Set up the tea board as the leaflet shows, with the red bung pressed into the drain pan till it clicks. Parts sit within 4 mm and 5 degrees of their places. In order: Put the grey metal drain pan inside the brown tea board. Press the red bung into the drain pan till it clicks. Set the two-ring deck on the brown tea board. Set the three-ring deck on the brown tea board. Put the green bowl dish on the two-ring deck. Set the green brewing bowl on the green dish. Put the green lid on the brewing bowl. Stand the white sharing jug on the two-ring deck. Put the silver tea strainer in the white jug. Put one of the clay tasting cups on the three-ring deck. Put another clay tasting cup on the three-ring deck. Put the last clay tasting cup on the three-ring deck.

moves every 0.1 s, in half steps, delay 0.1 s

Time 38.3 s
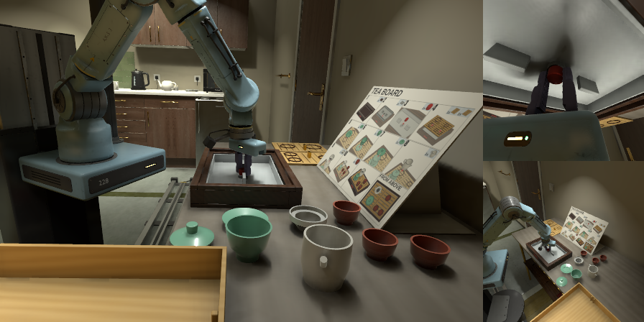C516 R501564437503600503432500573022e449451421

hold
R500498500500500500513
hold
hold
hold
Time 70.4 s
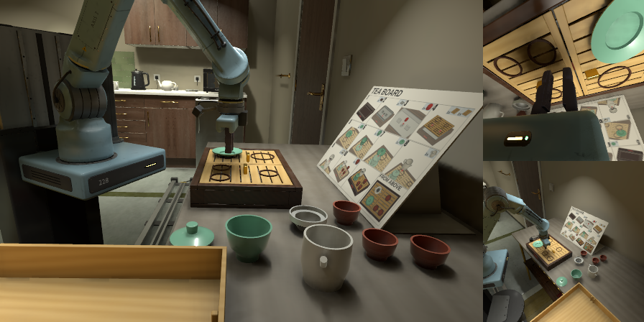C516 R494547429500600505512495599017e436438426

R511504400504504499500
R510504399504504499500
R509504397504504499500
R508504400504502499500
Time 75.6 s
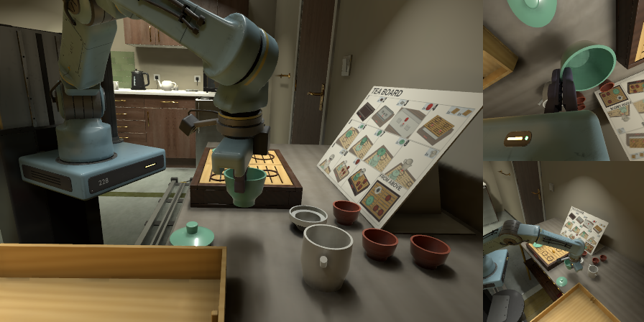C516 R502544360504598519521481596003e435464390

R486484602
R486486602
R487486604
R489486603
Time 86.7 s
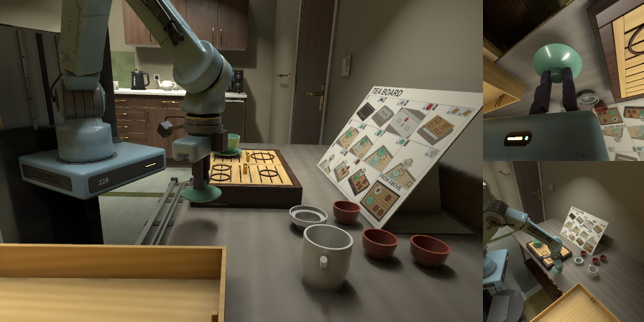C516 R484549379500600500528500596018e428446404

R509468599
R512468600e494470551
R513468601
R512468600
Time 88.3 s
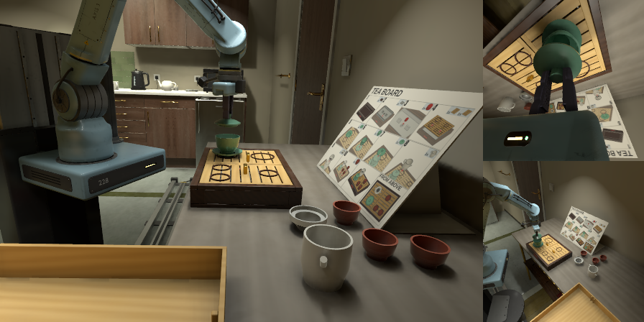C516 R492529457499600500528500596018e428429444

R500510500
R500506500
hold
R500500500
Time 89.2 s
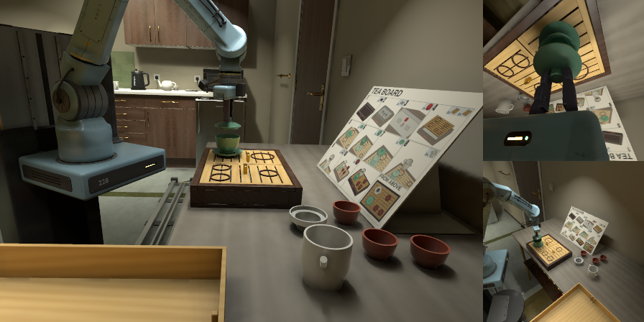C516 R492531457500600500528500596018e429429444

R499530498
R500524500
R500518500
R500514500
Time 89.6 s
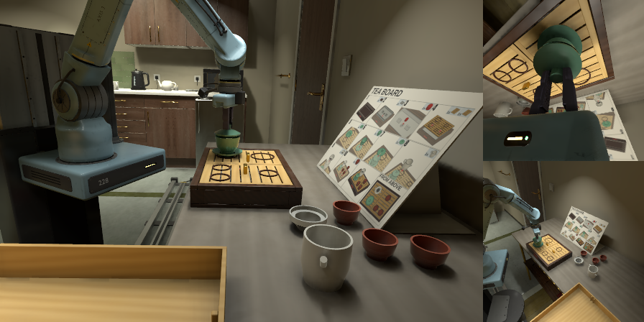C516 R492537457499600500528500596018e432431444

hold
hold
hold
R500500500502500499510
R500500500502500499509
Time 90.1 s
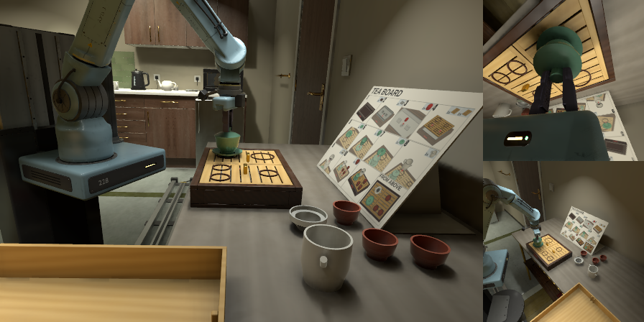C516 R492538457500600500528500596018e433432443

hold
hold
R501500502
R502500503
R501490504
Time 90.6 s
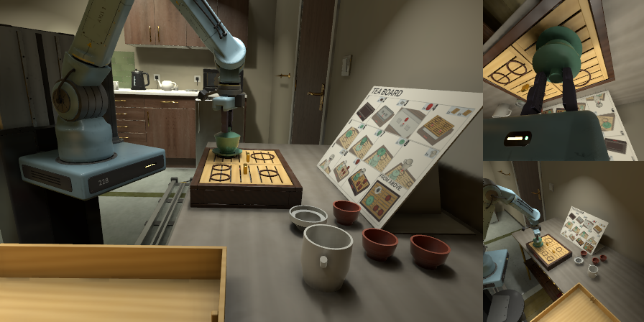C516 R492538457500600501528499596028e433432443

R500470503
R506460482499496498500
R518464448499492498500
R527480418499488496500
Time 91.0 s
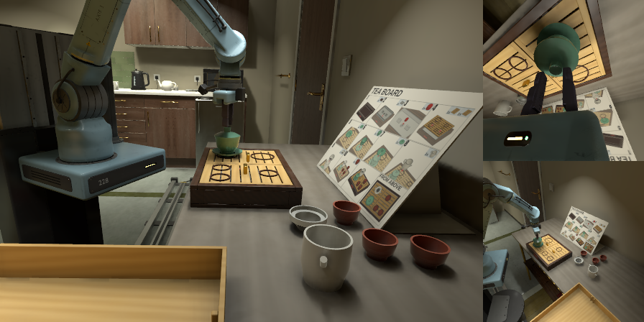C516 R492533456501600500526499596028e430430444

R532496404499486493500
R532510401499484493500e511520443
R534516397499484493500e514524436
R534516400499484493500e513526442
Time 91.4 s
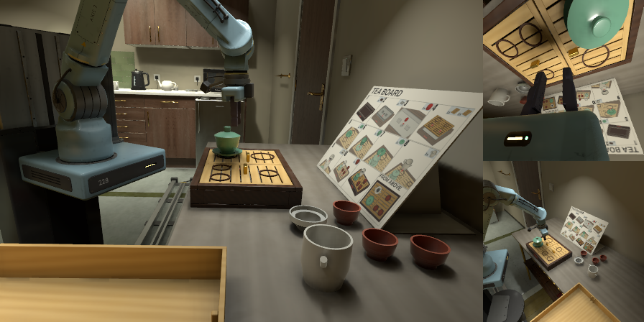C516 R499531437505600500516499599028e431432434

R532516401499484493500e511530443
R532516401499484493500e510534441
R533516399498484491500e509536437
R532516404498484491500
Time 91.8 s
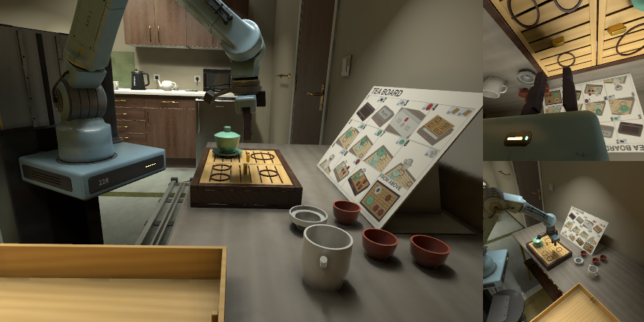C516 R507535414510600501504498600028e434439421

R534516400501484492500
R534518400501484492500
R532518401501484492500
R534516403501482492500
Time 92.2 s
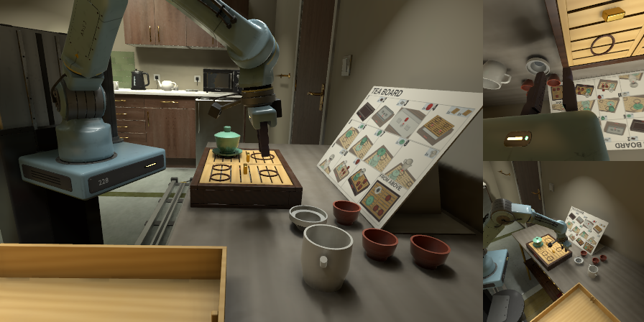C516 R514539393515599503491498600028e436449407

R532516401502484493500
R534516403502484493500
R534516403501484492500
R530516408501486492500
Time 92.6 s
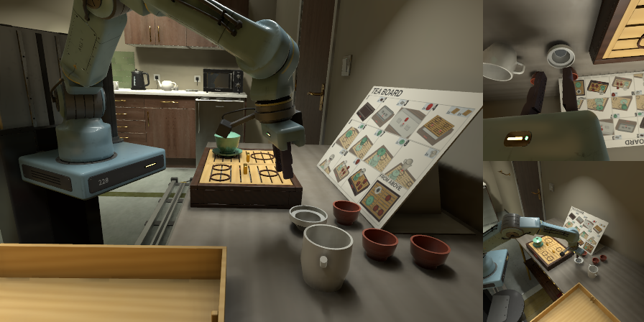C516 R522542371520598508478497597028e440464394

R528514415501486494500
R525514428501488494500
R521510443501490494500
R515506458500494497500
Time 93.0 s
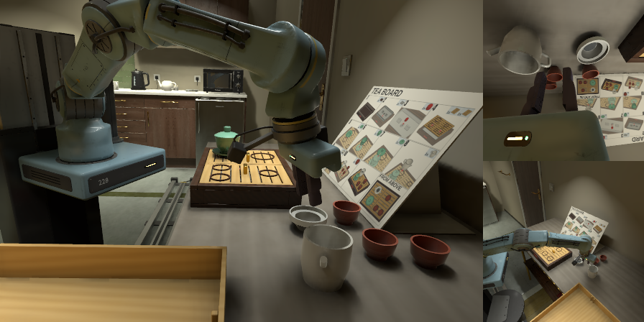C516 R528545353524597511467497594028e446482387

R511506471
R506504485
R503500490
hold
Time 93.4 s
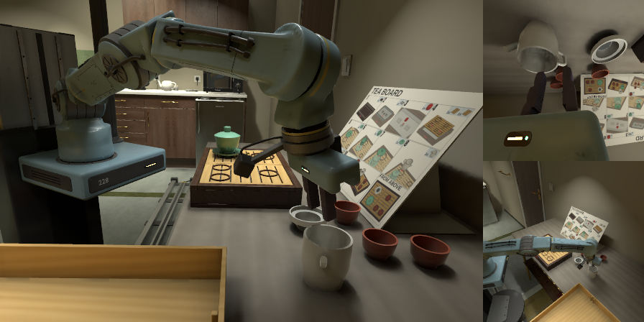C516 R530547346524596512465497594028e452493387

hold
hold
hold
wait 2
R500512500500500500488
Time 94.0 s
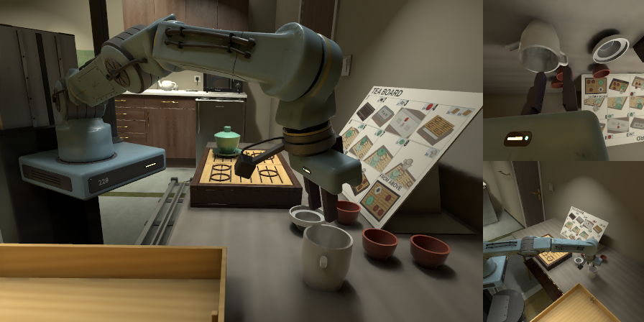C516 R531547346525596512465497594028e452494388

R498526501
R499534498
R499532498
R502528499
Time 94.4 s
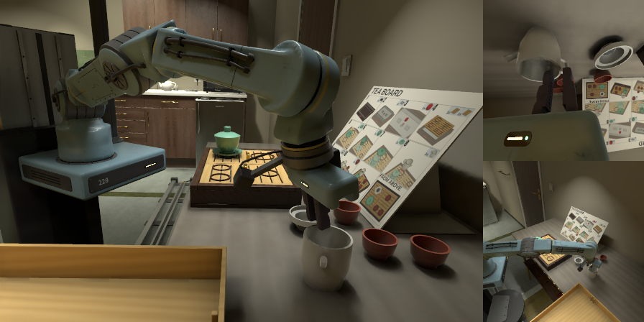C516 R531552345524596512465497594016e452495387

R502522499
R502516499
R500512500
R500506500
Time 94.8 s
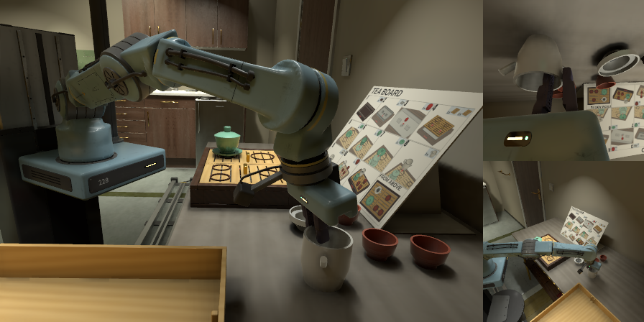C516 R531557345525596512465497594016e452498386

hold
R500500500
hold
R500500500499500498485
R500500500
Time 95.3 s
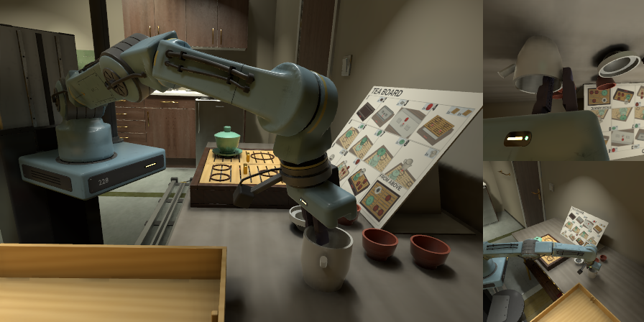C516 R531557345525596512465497594016e452498386

hold
hold
hold
hold
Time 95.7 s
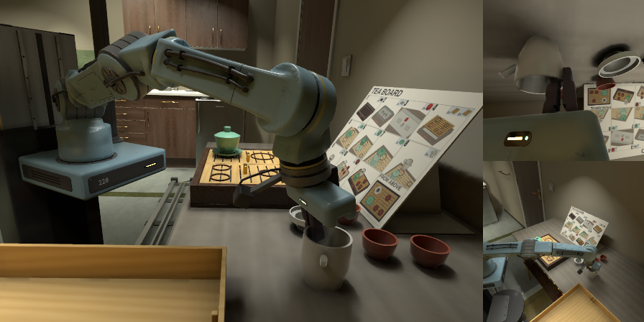C516 R531557345525596511465498594005e451497386

hold
hold
R500496500
R500484500
R500468503
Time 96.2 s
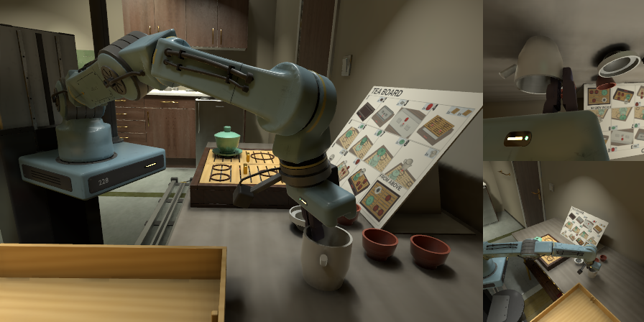C516 R531557345525596512465498594004e451497386

R496458524500498500500
R492452549500494500500
R488458573500492500500
R486470587500492500500e460416511
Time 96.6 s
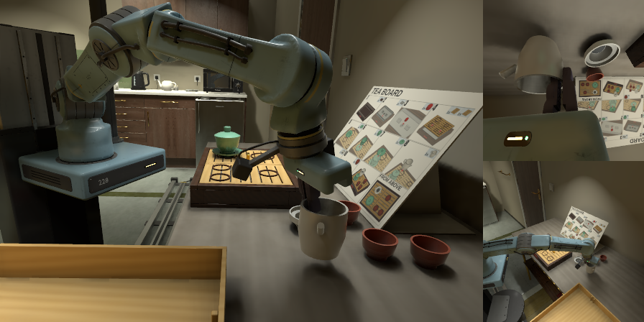C516 R530548353525596512462498593004e448487387

R485478598500490500500
R483480599500490500500
R485484601501490502500
R485484601501490502500
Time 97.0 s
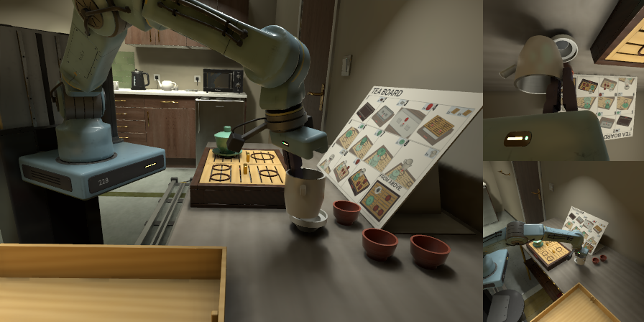C516 R526543374524596514456498590004e441470390

R486484599500490500500
R485484601500488500500
R485486601500488500500
R486486602500490500500
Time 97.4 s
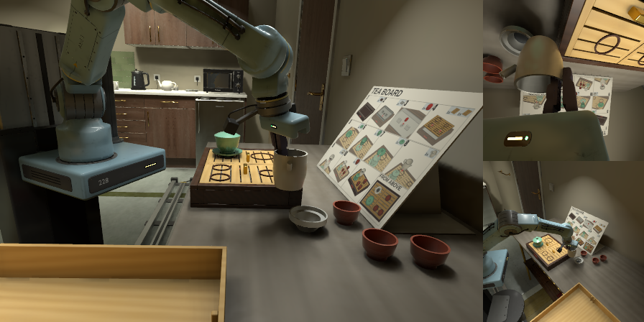C516 R522540396522596516449498586004e437458398

R486484602500490500500
R485484598500490500500
R485484601500490500500
R484484603500490500500e497472535
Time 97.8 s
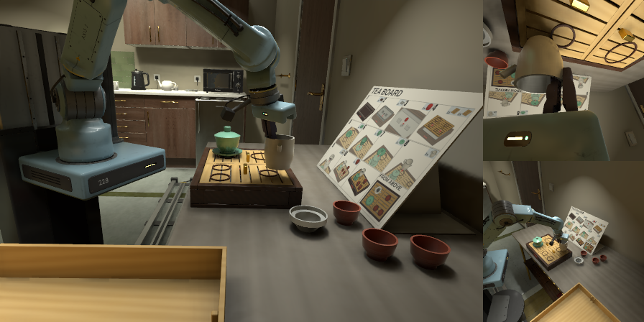C516 R519537418521596517442498582004e436449407

R486484602500490500500e500476536
R485486601502490499500e502476542
R485488601502490499500
R486490592500490500500
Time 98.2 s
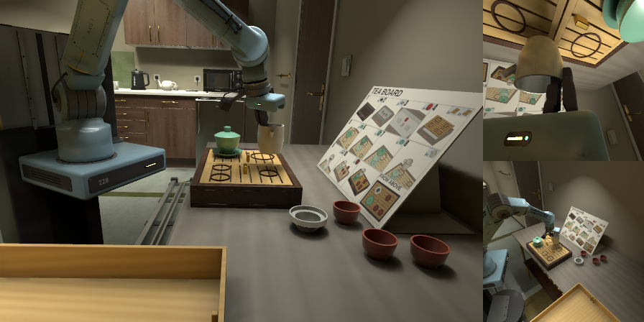C516 R515534441520596519436498577004e436443415

R489494580500490500500
R490498569500492500500
R492506555
R495512542500496500500
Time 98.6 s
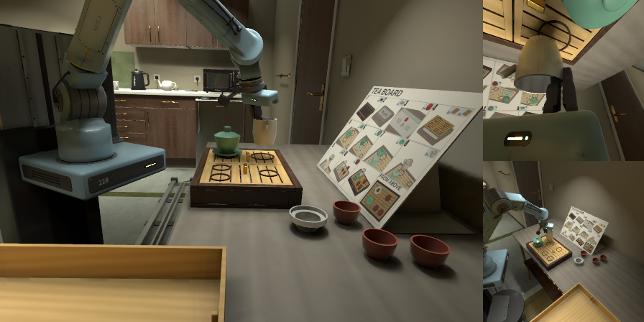C516 R512533457519596520432498573004e437440424

R497516525
R499516508
R498510501
R500504500
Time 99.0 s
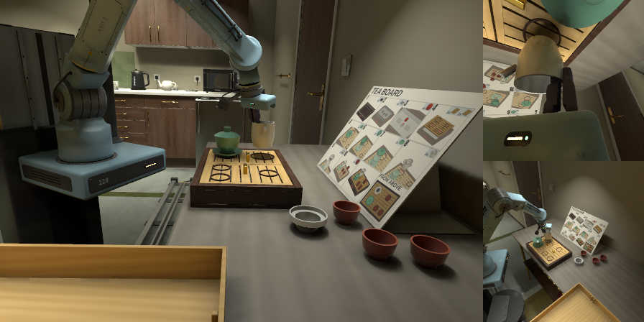C516 R512536462519596521431498572004e440440427

hold
hold
hold
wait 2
R500510500
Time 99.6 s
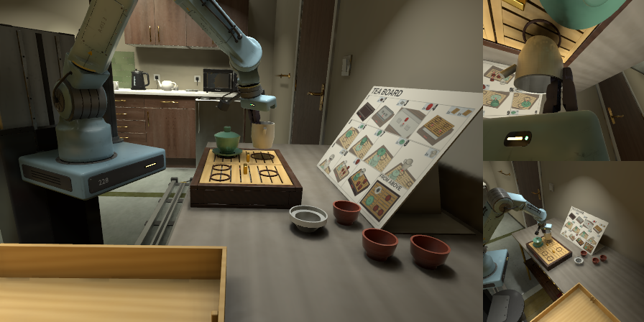C516 R512537462519596521431498572004e440441427

R503520500501500502500
R503524500
R502524499501502502500
R500520500
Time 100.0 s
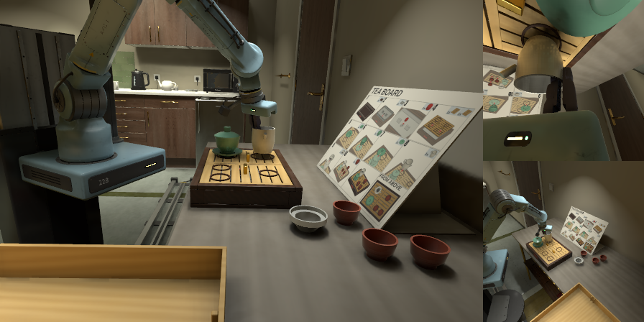C516 R512541462518596521431497572004e442442426

R503516500
R500510500
R499508498
hold
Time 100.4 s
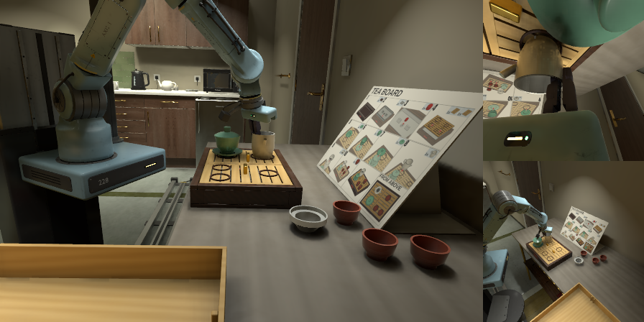C516 R512544462518596522431496572004e444444426

hold
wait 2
R500502500500500500510
R500502500500500500506
hold
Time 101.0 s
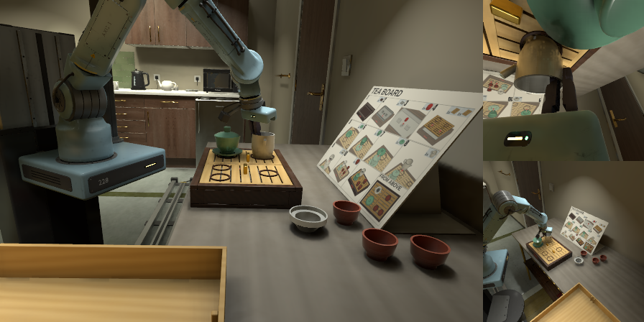C516 R512544462518596521431497572010e444444426

hold
R500500503
R498500504
R497488502
R498470501
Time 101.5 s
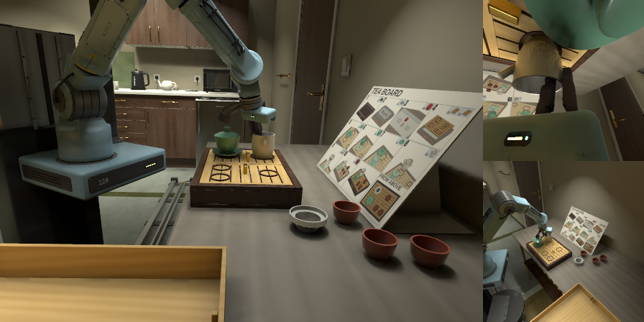C516 R512545462518596521431496572012e444444426

R503458485500504500500
R509456460498510501500
R516468432495516504500
R520490411495524506500
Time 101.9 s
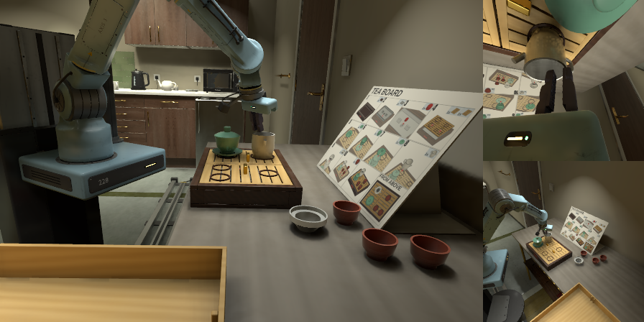C516 R513537459518596520434497575012e440441425

R521508400495530506500
R521516397495530506500
R521516400495530506500
R521520400495530506500
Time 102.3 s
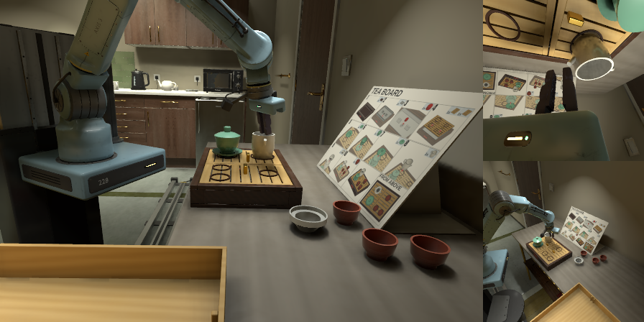C516 R517537438517598513450497587012e440443421

R521520403495530506500
R521518403496530508500
R521518403496530508500
R521518403496530508500e525544470
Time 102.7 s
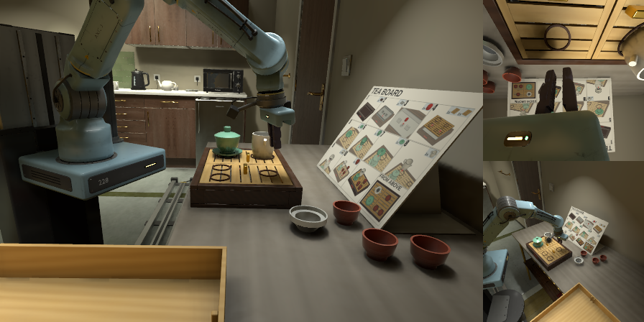C516 R522541416513599506472498596012e445450416

R522520402496530508500
R521520400497530510500
R521520403499530508500
R521522403499530508500
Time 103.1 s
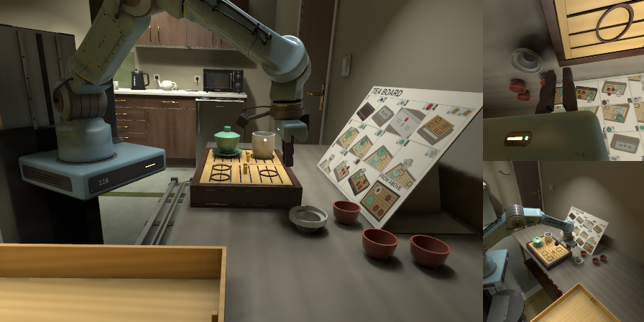C516 R527545394507600502495499600012e451460410

R518522410499528508500
R517524424498524507500
R514526436499520506500
R510528451501516504500
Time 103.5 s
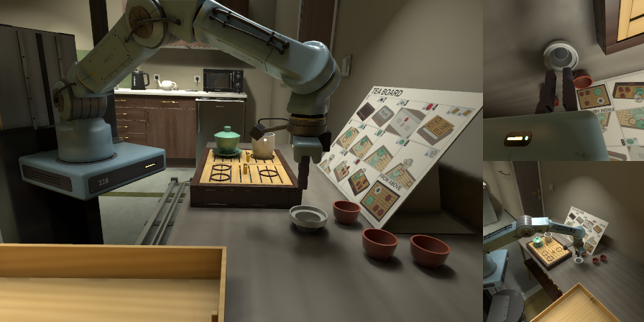C516 R532550375501600500516500599012e458476405

R507526467500512503500
R505522484
R502514496
R500508500
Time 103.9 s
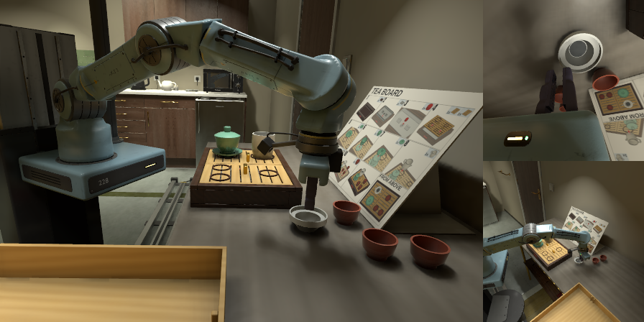C516 R533555367499600500525500597012e463487403

hold
hold
hold
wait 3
R500514500
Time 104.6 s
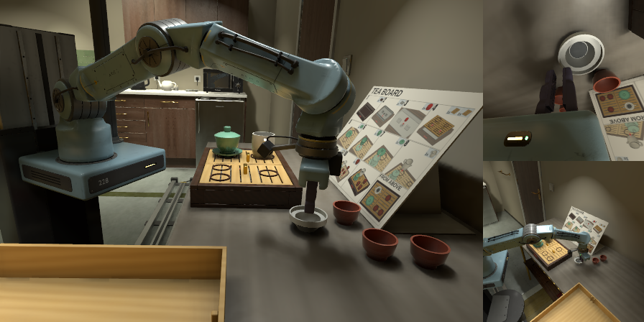C516 R533557367499600500525500597012e463487402

R499526498
R498530497
R498524497502500499500
R499520498
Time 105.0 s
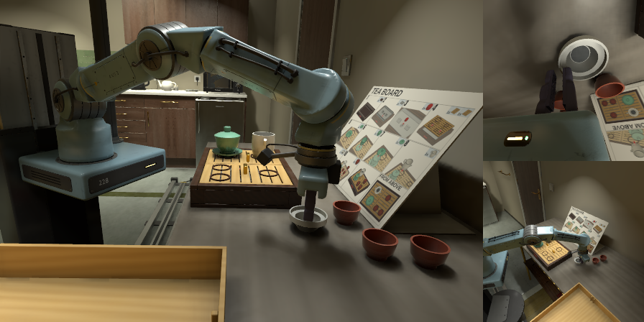C516 R533561367499600500525500597012e463489402

R500514497
R500506497
R499502498
hold
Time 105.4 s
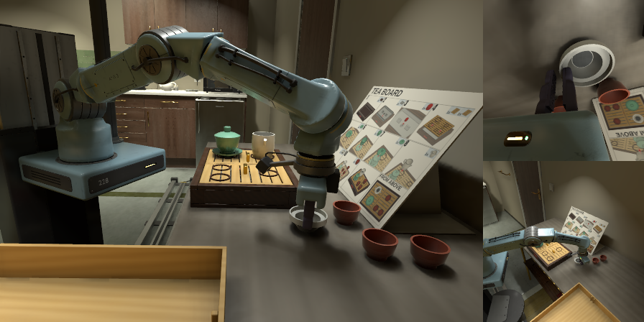C516 R533564366500600501525499597012e463491401

hold
R500500500500502500488
hold
hold
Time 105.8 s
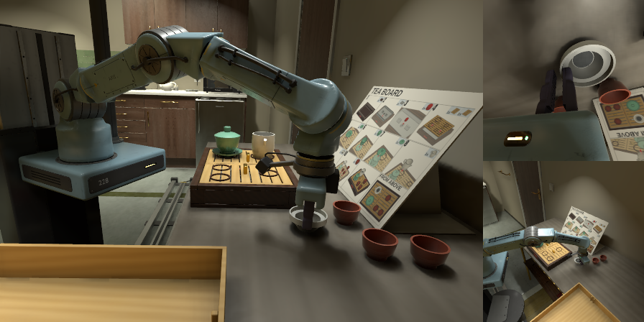C516 R533564366500600501525499597009e463491401

hold
hold
hold
hold
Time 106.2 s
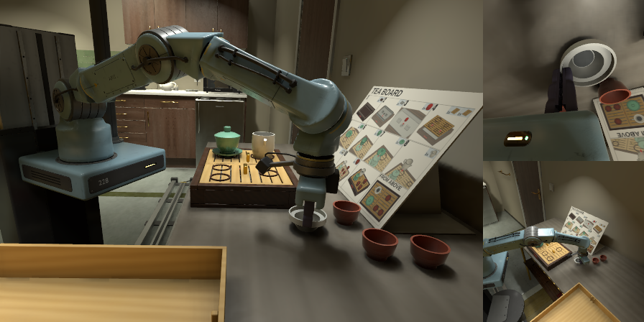C516 R533564366500600501525499597002e463491401

hold
R500496500
R500482500
R500464503
R498444517
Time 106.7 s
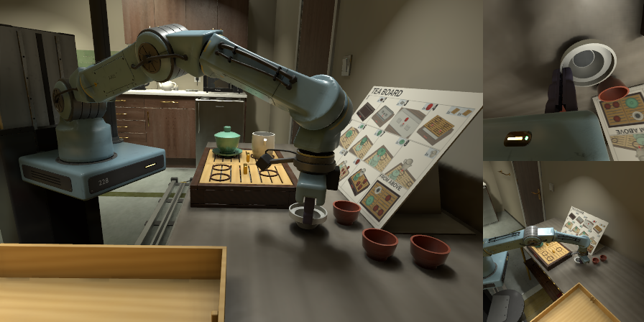C516 R533561366500600501526499597002e463490401

R494432535
R488432560
R483440582
R481450596e470414536
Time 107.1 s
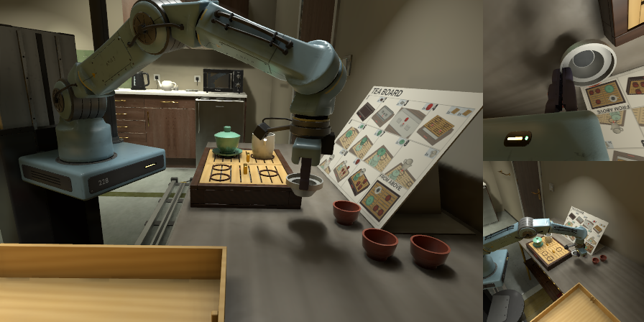C516 R531548376500600501526499597002e460477405

R480458599
R480464599
R480466599
R480468602
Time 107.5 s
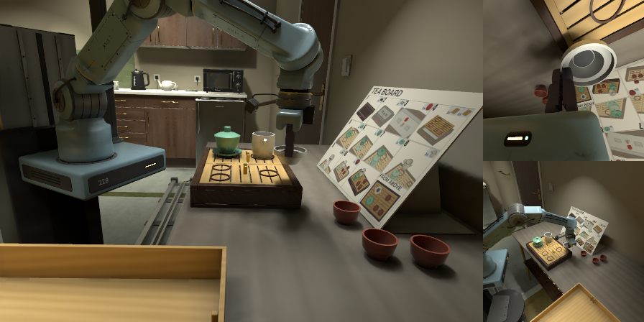C516 R526539398500600500525500597002e453459414

R480466602
R480466599
R480468599
R480470599
